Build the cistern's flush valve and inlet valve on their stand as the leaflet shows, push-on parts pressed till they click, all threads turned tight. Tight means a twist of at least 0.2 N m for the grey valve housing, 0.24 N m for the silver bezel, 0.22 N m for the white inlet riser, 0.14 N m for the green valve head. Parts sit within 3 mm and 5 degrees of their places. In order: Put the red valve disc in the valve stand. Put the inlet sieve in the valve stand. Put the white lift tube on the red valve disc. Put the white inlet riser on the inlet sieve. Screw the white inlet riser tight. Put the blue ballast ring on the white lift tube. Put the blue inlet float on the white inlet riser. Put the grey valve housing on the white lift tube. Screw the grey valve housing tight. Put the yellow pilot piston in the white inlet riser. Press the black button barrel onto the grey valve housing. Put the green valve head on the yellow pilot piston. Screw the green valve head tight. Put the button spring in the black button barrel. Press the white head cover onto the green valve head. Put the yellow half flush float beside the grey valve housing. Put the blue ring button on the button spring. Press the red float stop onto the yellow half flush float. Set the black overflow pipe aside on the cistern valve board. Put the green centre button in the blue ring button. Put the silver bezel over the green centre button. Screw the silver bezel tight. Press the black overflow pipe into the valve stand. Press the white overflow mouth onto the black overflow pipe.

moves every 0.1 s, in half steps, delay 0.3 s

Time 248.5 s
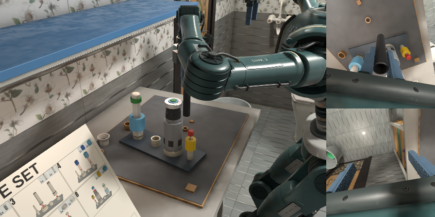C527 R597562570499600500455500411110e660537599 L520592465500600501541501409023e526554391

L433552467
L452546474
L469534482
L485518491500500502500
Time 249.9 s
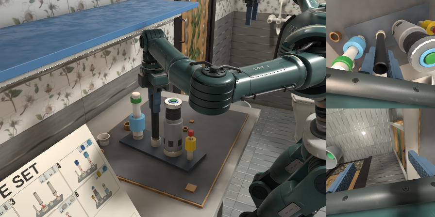C527 R597562570499600500455500411110e660537599 L497607455499600501542501409023e528561386

L500524500
L502522498
L504528498
L504538498
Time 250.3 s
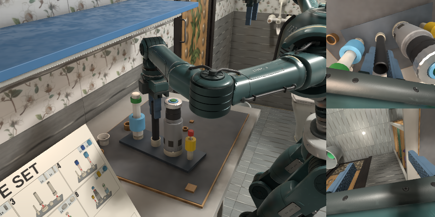C527 R597562570499600500455500411110e660537599 L497612455500600501542500409023e528562386

L504546498
hold
hold
L504534498
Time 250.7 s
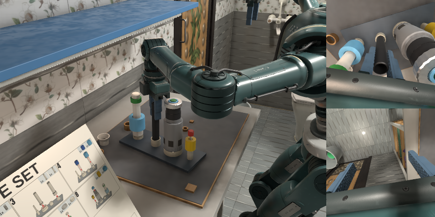C527 R598562570499600500455500411110e660537599 L497613455499600501542501409023e528563386

L502522500
L500512500
L500502500500500498510
L502500500500500500509
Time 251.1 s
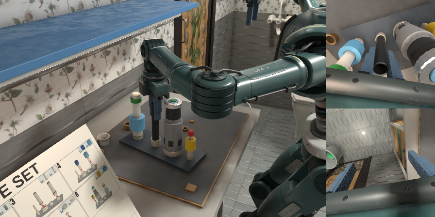C527 R598562570499600500455500411110e660537599 L497613455499600501542501409023e528563386

hold
L500498500
L496498498
L479496492
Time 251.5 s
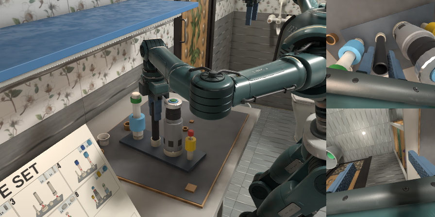C527 R597562570499600500455500411110e660537599 L497613455500600501542501409028e528563386

L463496483
L458502481
L461510483500498502523
L449514486496496506500
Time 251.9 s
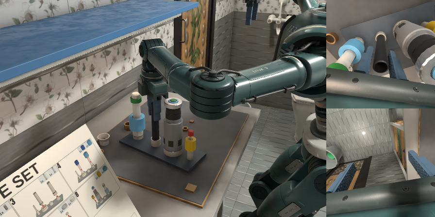C527 R597562570499600500455500411110e660537599 L495613454500600501542501409032e528563386

L429512492493492511500e486494527
L416512505491488515500
L409512515490484521500
L412522531488482523500
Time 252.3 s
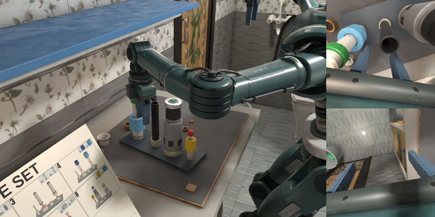C527 R597562570499600500455500411110e660537599 L485614450498600500544501410045e527563387

L415534543486480525500
L423550542484480523500
L433558535486484521500
L449556520489488517500
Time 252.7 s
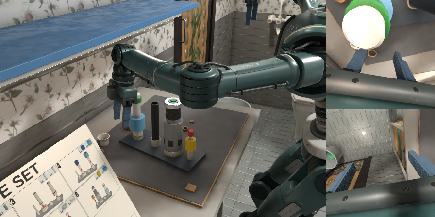C527 R597562570499600500455500411110e660537599 L467617453486599492553501415055e522563400

L467546509493492511500
L482526501496496506500
hold
hold
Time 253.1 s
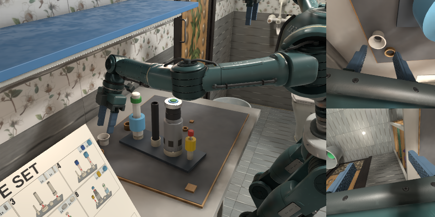C527 R597562571499600500455500411110e660537599 L453628461474594479563500422055e519567418

hold
L502514502
L502526504500502500500
L502530504
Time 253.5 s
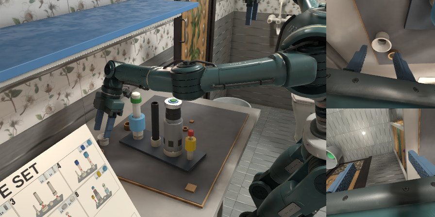C527 R597562570499600500455500411110e660537599 L451631461472593477564501423055e519569421

L500524502
L500514500
hold
hold
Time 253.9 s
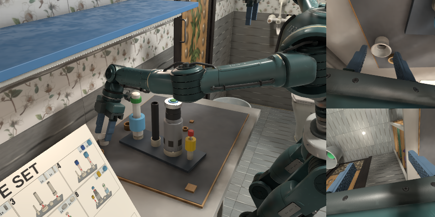C527 R597562570499600500455500411110e660537599 L451635461472593478563501423055e519571421

L500500500500500500477
hold
hold
hold
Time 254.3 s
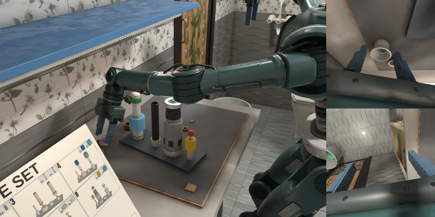C527 R597562570499600500455500411110e660537599 L451637461472593478563501423055e520572422

hold
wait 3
L500476500500502500500
L502452500500504500500
L506430496500510500500
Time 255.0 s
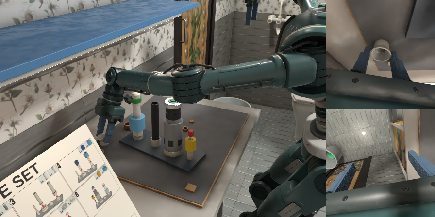C527 R597562570499600500455500411110e660537599 L451637461472593478563501423040e520572422

L511424491500516500500
L521426486500520500500
L532436477500522500500
L542450469500524500500
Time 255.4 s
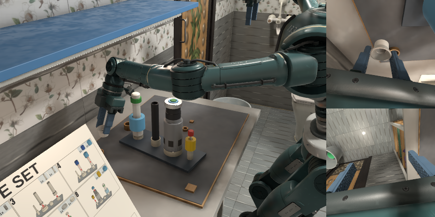C527 R597562570499600500455500411110e660537599 L452626461470593479559501419040e519568418

L551464462500524498500
L559478455500526498500
L562482453500530498500
L565476457500530500500
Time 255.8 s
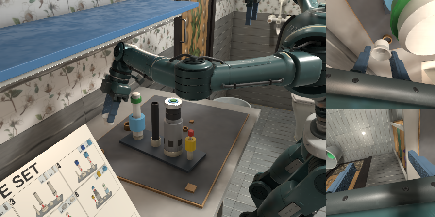C527 R597562570499600500455500411110e660537599 L459614455467593485545501410040e521561405

L566464467500530500500
L564454477500530498500
L561448487500528498500
L558448501500526498500
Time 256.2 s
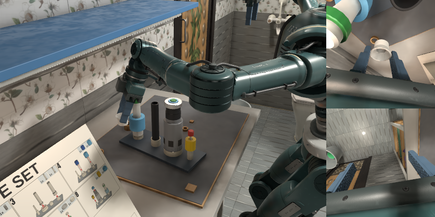C527 R597562570499600500455500411110e660537599 L471609447464593491527501404040e528559386

L555452516500524498500
L553460536498522498500
L548470550500518500500
L536488547500514500500e486488521
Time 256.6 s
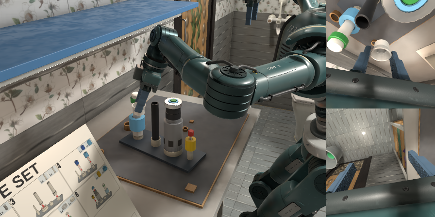C527 R597562570499600500455500411110e660537599 L486598444463593499504501400040e535557376

L523502536500508500500e487490519
L510504519500504500500
L503502508
hold
